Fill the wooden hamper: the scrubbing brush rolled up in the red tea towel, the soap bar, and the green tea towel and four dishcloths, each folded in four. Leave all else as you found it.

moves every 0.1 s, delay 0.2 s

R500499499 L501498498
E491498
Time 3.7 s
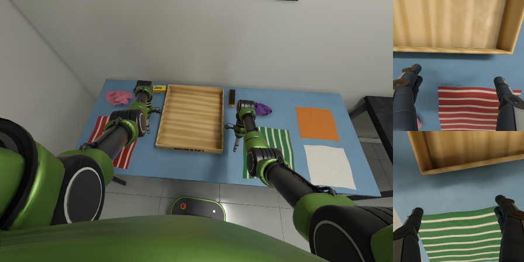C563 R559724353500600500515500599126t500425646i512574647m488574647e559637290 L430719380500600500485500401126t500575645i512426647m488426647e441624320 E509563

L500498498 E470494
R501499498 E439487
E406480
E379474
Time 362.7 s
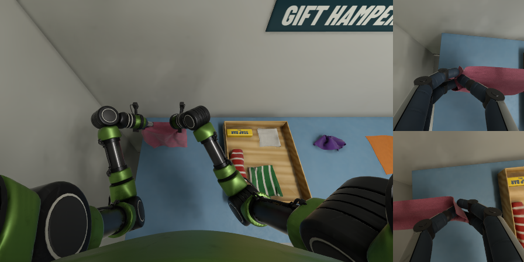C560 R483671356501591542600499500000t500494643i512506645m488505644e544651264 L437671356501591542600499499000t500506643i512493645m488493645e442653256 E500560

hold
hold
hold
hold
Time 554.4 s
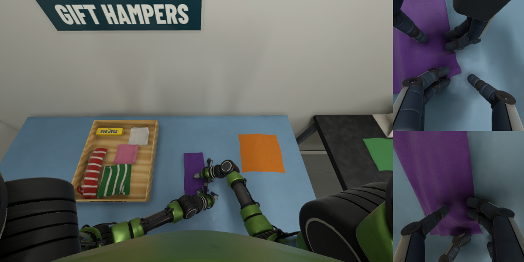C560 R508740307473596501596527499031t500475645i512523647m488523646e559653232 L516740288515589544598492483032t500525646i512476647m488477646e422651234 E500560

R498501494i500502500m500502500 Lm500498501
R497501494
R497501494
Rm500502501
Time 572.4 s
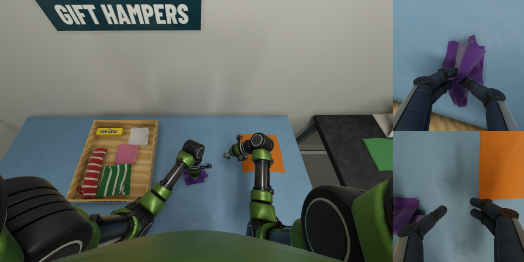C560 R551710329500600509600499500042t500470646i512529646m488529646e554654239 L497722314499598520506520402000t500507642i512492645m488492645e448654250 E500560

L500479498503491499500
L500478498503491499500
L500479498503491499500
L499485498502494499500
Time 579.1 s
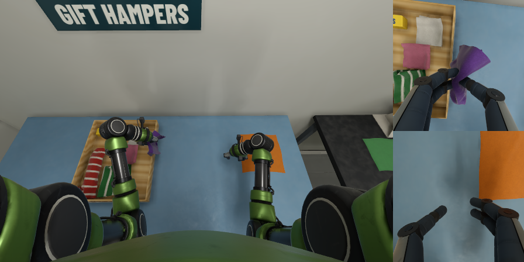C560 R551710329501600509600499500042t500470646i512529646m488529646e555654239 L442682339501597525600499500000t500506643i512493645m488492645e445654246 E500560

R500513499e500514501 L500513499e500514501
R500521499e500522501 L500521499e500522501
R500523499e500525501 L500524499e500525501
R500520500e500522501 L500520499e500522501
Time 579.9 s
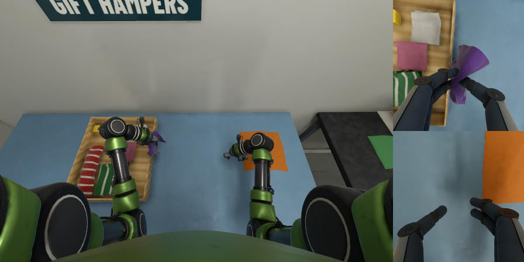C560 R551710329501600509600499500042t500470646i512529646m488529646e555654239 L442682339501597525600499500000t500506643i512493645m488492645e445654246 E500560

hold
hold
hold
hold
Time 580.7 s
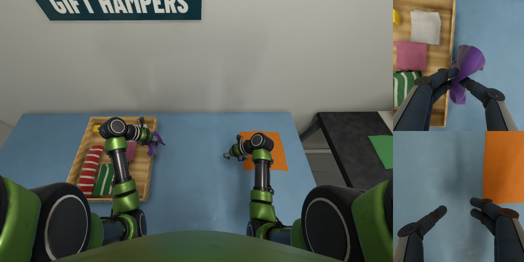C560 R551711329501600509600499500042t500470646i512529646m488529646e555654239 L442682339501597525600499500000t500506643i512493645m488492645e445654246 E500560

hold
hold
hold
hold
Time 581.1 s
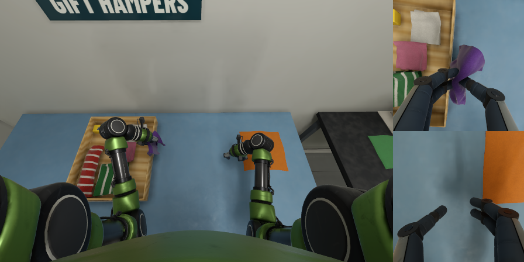C560 R551711329501600509600499500042t500470646i512529646m488529646e555654239 L442682339501597525600499500000t500506643i512493645m488492645e445654246 E500560

hold
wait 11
L486500502499500500500
L471501505498500500500
L463503507497499500500
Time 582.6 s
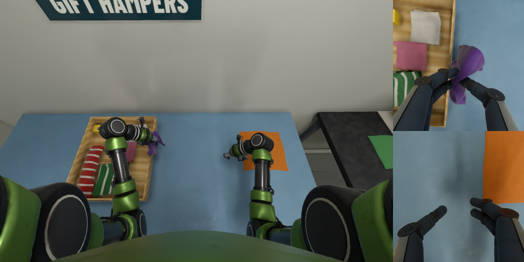C560 R551711329501600509600499500042t500470646i512529646m488529646e555654239 L442682339501597525600499500000t500506643i512493645m488492645e445654246 E500560

L465505507497499500500
L473506505496500500500
L481507504496500500500
L490509503495500501500
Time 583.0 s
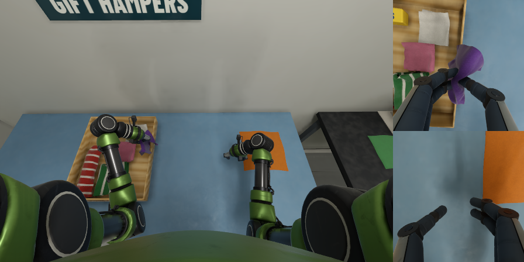C560 R551711329501600509600499500042t500470646i512529646m488529646e555654239 L431683342501598522600499501000t500506643i512493645m488492645e442654252 E500560

L495511502494500501500
L498514501493500501500
L499517501493500501500
L499520501493500500500
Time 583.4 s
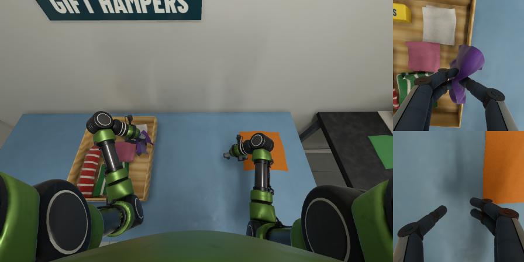C560 R551711329501600509600499500042t500470646i512529646m488529646e555654239 L426687343501599516600499501000t500506643i512493645m488492645e440653257 E500560

L500521501494500500500
L500515500496500500500
hold
hold
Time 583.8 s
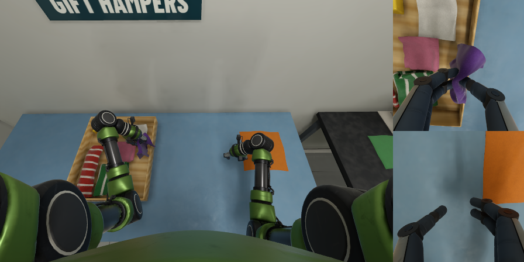C560 R551711329501600509600499500042t500470646i512529646m488529646e555654239 L425694344500600507600500501000t500506643i512493645m488492645e439652260 E500560

hold
hold
L500499499
hold
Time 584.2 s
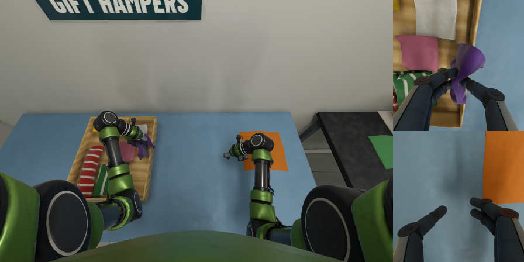C560 R551711329501600509600499500042t500470646i512529646m488529646e555654239 L425696344500600505600500501000t500506643i512493645m488492645e439652261 E500560

hold
hold
hold
hold
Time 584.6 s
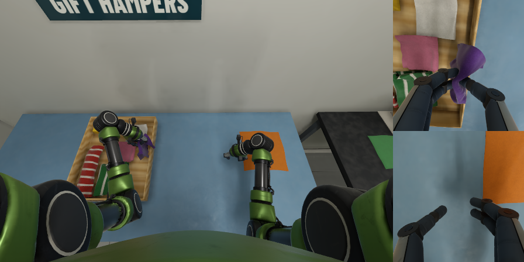C560 R551711329501600509600499500042t500470646i512529646m488529646e555654239 L425696344500600505600500501000t500506643i512493645m488492645e439652261 E500560

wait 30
L499503499499498500500
L498507498498496500500
L496510498497494500500
L495511498497494500500
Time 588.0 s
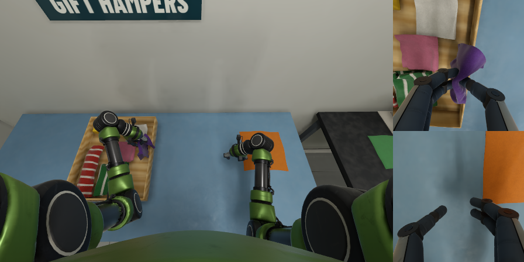C560 R551711329501600509600499500042t500470646i512529646m488529646e555654239 L425696344500600504600500502000t500506643i512493645m488492645e439652261 E500560

L495512498497495500500
L494512497498495500500
L493512497499495499500
L491512496499495497500
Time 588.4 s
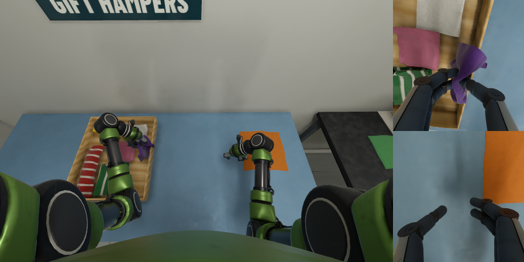C560 R551711329501600509600499500042t500470646i512529646m488529646e555654239 L423701343500600500600500509000t500506643i512493645m488492645e438652261 E500560

L490512496500496496500
L489512496500497496500
L488512496500497496500
L487513497500497495500
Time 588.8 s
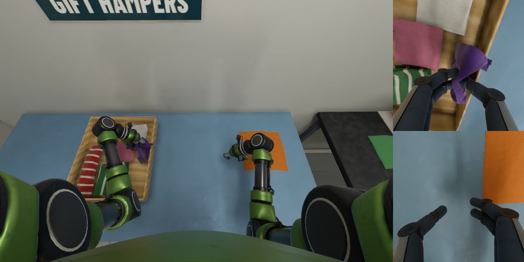C560 R551711329501600509600499500042t500470646i512529646m488529646e555654239 L420706342504600499599496515000t500506643i512493645m488492645e437652262 E500560

L487512498500498495500
L487512499501500496500
L486512500501501496500
L485513500500502496500
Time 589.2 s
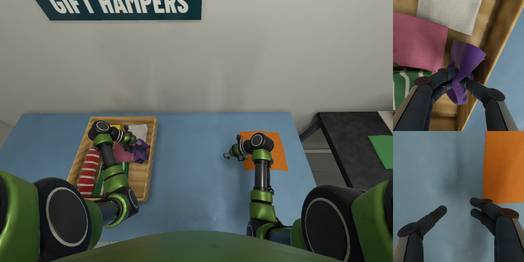C560 R551711329501600509600499500042t500470646i512529646m488529646e555654239 L415710341510599499598490518000t500506643i512493645m488492645e435652263 E500560

L483512500500502496500
L484512499500502496500
L489507499
hold
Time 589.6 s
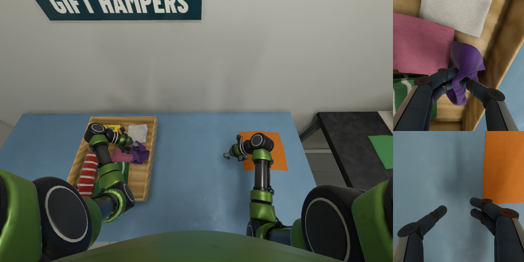C560 R551711329501600509600499500042t500470646i512529646m488529646e555654239 L410715342515599500598485516000t500506643i512493645m488492645e431650267 E500560

hold
hold
hold
hold
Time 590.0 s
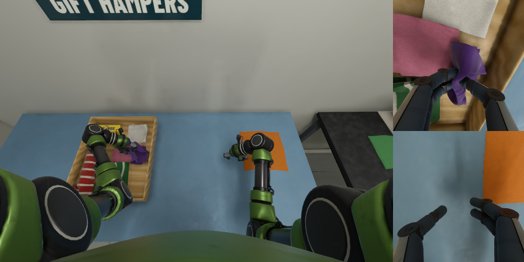C560 R551711329501600509600499500042t500470646i512529646m488529646e555654239 L408717341517599499597483515000t500506643i512493645m488492645e429649269 E500560

L495504500501501498500
L489507501501502497500
L485509502501503496500
L485509502501504496500
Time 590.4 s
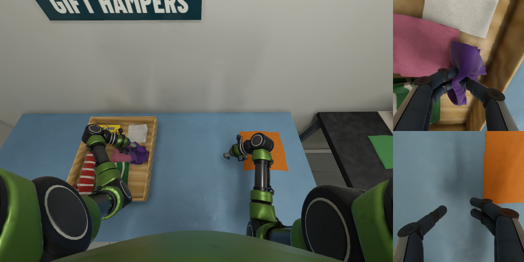C560 R551711329501600509600499500042t500470646i512529646m488529646e555654239 L407718342518598500597482514000t500506643i512493645m488492645e428649269 E500560

L487508501501504496500
L488507501501504496500
L489506501501503495500
L490506501501503494500
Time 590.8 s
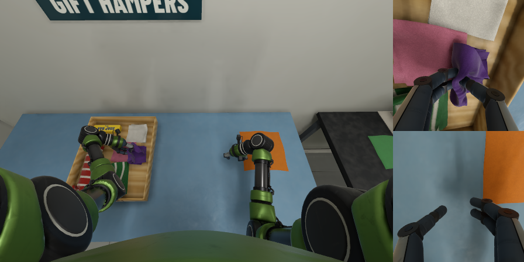C560 R551711329501600509600499500042t500470646i512529646m488529646e555654238 L402721343523597500597477509000t500506643i512493645m488492645e423646274 E500560

L491505500501503494500
L491504500501502494500
L492504500501502493500
L493503500501502493500
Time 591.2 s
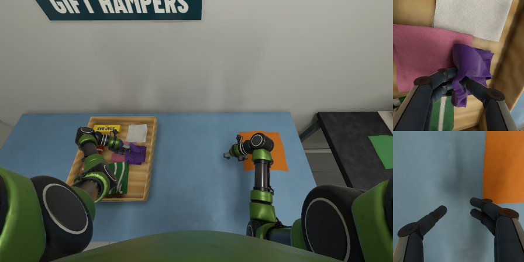C560 R551710329501600509600499500042t500470646i512529646m488529646e555654238 L398724343531595500595470505000t500506643i512493645m488492645e416642280 E500560

hold
hold
hold
hold
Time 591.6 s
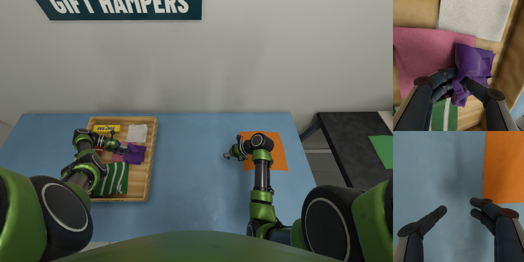C560 R552710328501600509600499500042t500470646i512529646m488529646e555654238 L396725343538593500593463503000t500507643i512493645m488492645e408635287 E500560

hold
hold
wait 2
L500498499500500502500t500494498i500506498m500506498
L499498499500500503500t500499500i500501500m500501500
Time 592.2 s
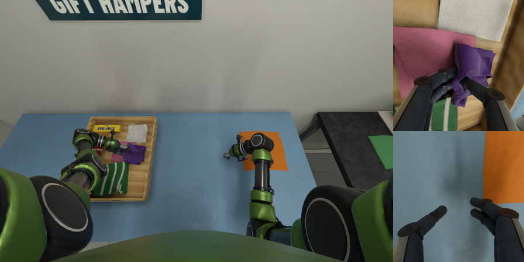C560 R551711329501600509600499500042t500470646i512529646m488529646e555654238 L396725343537593500593463503000t500507643i512493645m488492645e408635287 E500560

L498498498500500504500t500506502i500496501m500496501
L498498499500500505500t500509502i500493501m500493501
L498498499500500505500t500511502i500491501m500492501
L499498499500500505500t500506501i500494501m500495501
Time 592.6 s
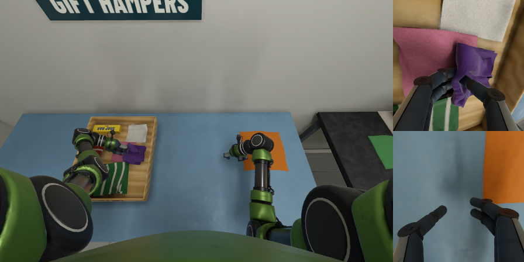C560 R551710329501600509600499500042t500470646i512529646m488529646e555654238 L395725343534594500594466503002t500510644i512491646m488490646e409636286 E500560

L499497499500500504500t500505500i500495500m500495500
L500497499500500504500t500504500i500496500m500496500
L500497499500500505500t500505500i500495500m500495500
L501497499500500505500m500496500
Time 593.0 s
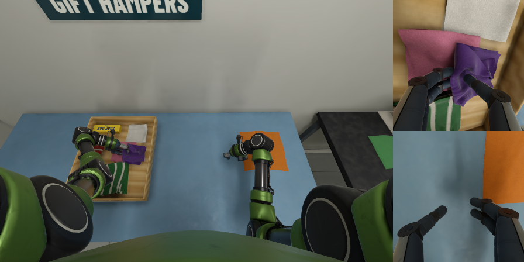C560 R551711329501600509600499500042t500470646i512529646m488529646e555654238 L394724343528596500596472503018t500519645i512483647m488483646e412639283 E500560

L501496499500500505500t500504500i500495500m500495500
L501496499500500505500
L501493499501499505500
L502489498502498506500
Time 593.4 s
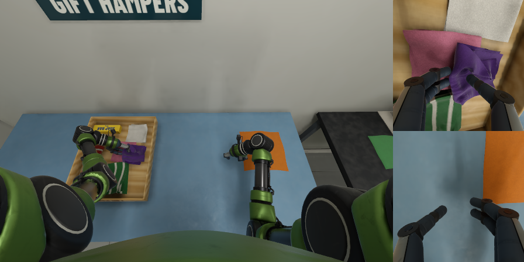C560 R551710329501600509600499500042t500470646i512529646m488529646e555654238 L394723343522597500597478503029t500524646i512478647m488478647e415641281 E500560

L502483497503497507500
L503478497503497507500
L504474497504497507500
L504473497503497507500
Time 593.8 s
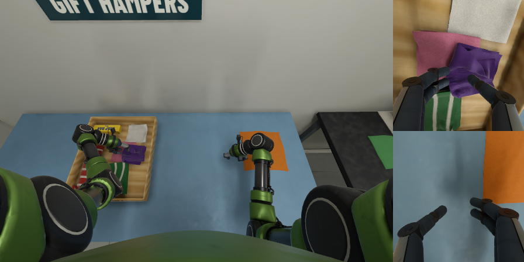C560 R551711329501600509600499500042t500470646i512529646m488529646e555654238 L394719343515599503599485505032t500525646i512476647m488476647e420645276 E500560

L503481498502498505500
hold
L501498499
L500499499
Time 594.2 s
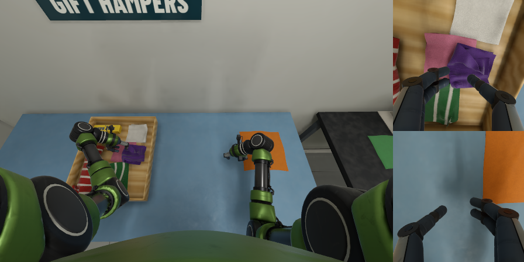C560 R551711329501600509600499500042t500470646i512529646m488529646e555654239 L395711343507600506599493508032t500525646i512476647m488476647e426649270 E500560

hold
hold
hold
hold
L500500500
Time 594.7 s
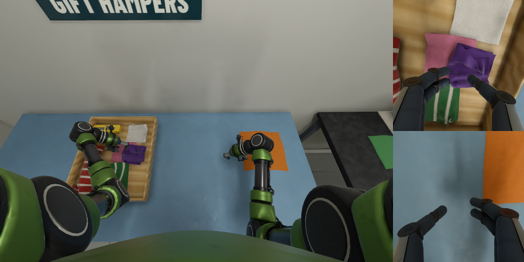C560 R551711329501600509600499500042t500470646i512529646m488529646e555654239 L395711342507600506599493508032t500525646i512476647m488476647e426649269 E500560

hold
hold
L500499499
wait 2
L509500499500494500500
L517502499499488500500i500501500m500501500
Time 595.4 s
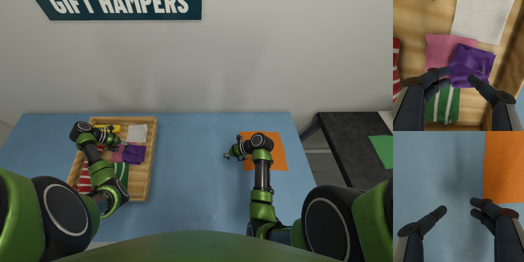C560 R551711329501600509600499500042t500470646i512529646m488529646e555654239 L394711343507600506599493508032t500525646i512476647m488476647e426649269 E500560

L523503498499483500500
L524503498499482500500t500499500
L523504498499482500500
L520505499499483500500i500501500
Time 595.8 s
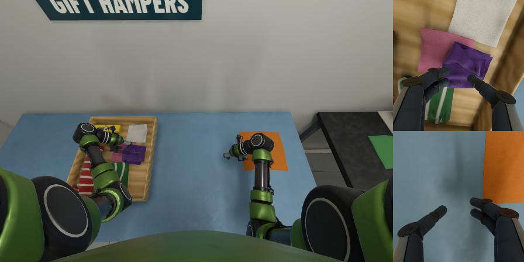C560 R551711329501600509600499500042t500470646i512529646m488529646e555654238 L399712343506600506598493520031t500525646i512476647m488476647e430650266 E500560

L519506499499483500500m500501500
L517506499499483500500t500499500
L516506499499483500500
L515506499499483500500
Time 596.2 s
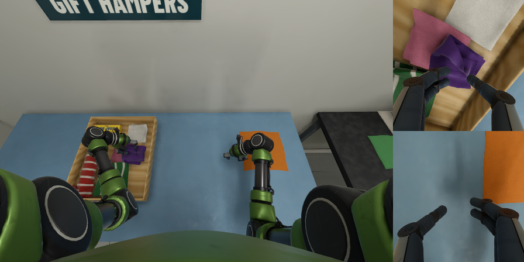C560 R551711329501600509600499500042t500470646i512529646m488529646e555654239 L406714343505600505591494541030t500524646i512477647m488477647e435652260 E500560

L513507499499482500500i500501500m500501500
L512507499499482500500
L509508499499483500500
L507508499499483501500t500499500
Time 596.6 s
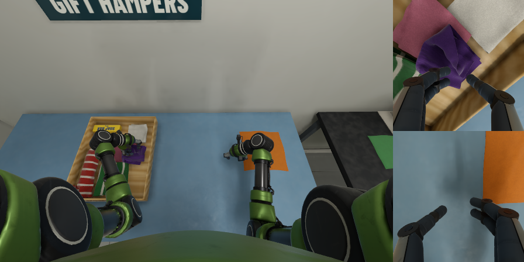C560 R551711329501600509600499500042t500470646i512529646m488529646e555654239 L412716343504600504579495560028t500523645i512478647m488478646e439653255 E500560

L505508499499483501500i500501500
L504508499499484500500
L503508499499489500500
L501509499
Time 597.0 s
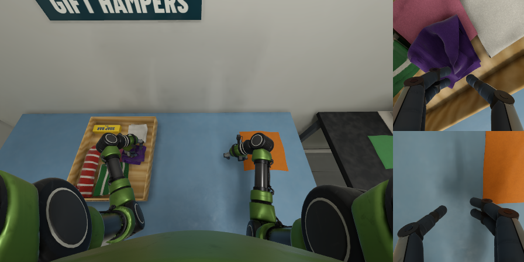C560 R551711329501600509600499500042t500470646i512529646m488529646e555654239 L415719342502600503564496577027t500522645i512478647m488478646e442654251 E500560

L500510499
L500511499
L500512499
L500511499
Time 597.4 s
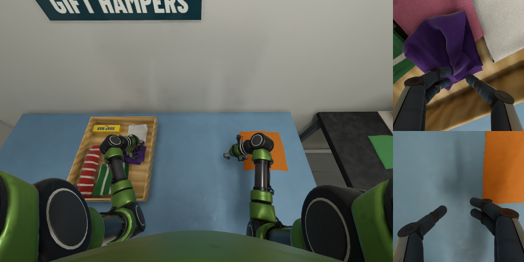C560 R551711329501600509600499500042t500470646i512529646m488529646e555654239 L415723343502600502556497582026t500522645i512479647m488478646e442654251 E500560

L500508499
hold
Lt500496499i500503499m500503499
L501499500t500492497i500506498m500506498
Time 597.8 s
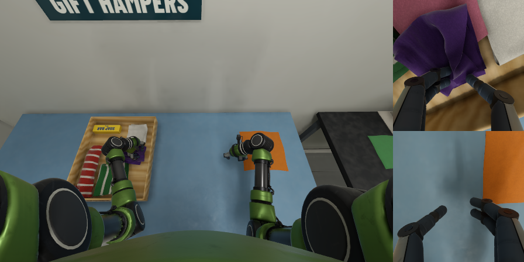C560 R551711329501600509600499500042t500470646i512529646m488529646e555654239 L415727342502600502557497582026t500522645i512479647m488478646e442654251 E500560

Lt500489497i500508498m500508498
L501500501t500492497i500507498
Lt500494498i500505499m500505499
Lt500498500m500503500
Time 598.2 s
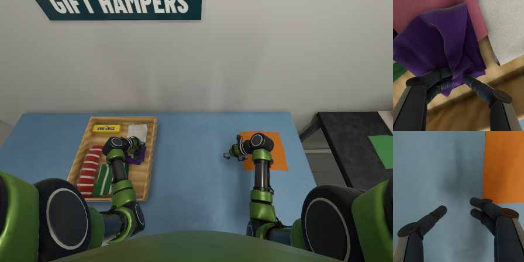C560 R551711329501600509600499500042t500470646i512529646m488529646e555654239 L415727343502600502557497582014t500515643i512484645m488483645e442654251 E500560

Lt500509503i500494502m500495502
Lt500510504
Li500494502
Lt500503501
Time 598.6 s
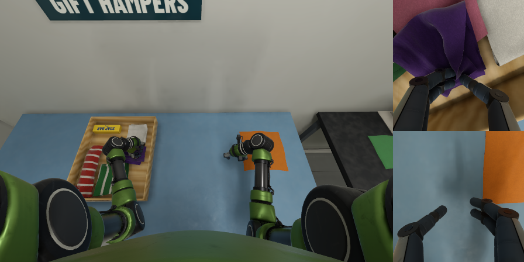C560 R551711329501600509600499500042t500470646i512529646m488529646e555654239 L415727343502600502557497582008t500512643i512487644m488487645e442654251 E500560

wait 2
Lt500496499i500502500m500502500
L501499500t500493498i500505499m500505499
hold
L501499501t500495499i500504499m500504499
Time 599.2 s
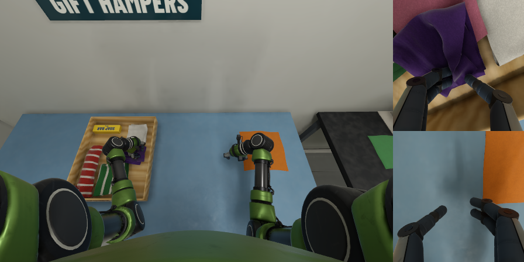C560 R551711329501600509600499500042t500470646i512529646m488529646e555654239 L415727343502600502557497582020t500519645i512482646m488482646e442654251 E500560

Li500503499m500503499
L501500500t500498500
L502500500t500498500i500502500m500502500
L502500501499500501500t500503501i500498501m500497501
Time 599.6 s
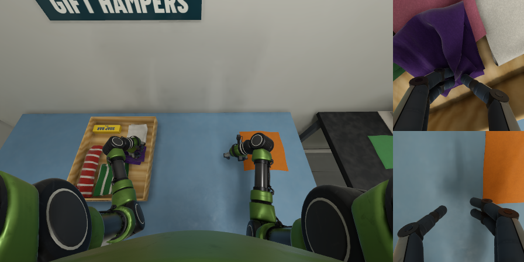C560 R551711329501600509600499500042t500470646i512529646m488529646e555654239 L416727343502600502557497582008t500512643i512487645m488487645e442654252 E500560

Lt500500501i500500501m500500501
Lt500503501i500499501m500499501
L501500500t500499500i500501500m500501500
Lt500500501i500501501m500501501
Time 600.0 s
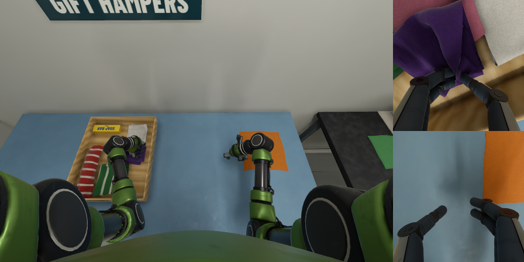C560 R551711329501600509600499500042t500470646i512529646m488529646e555654239 L416728344501600501557498582008t500512644i512487646m488487646e442654252 E500560

L501500501i500501500
Lt500497499i500503499m500503499
L501499501t500494498i500505498m500505498
Lm500505498
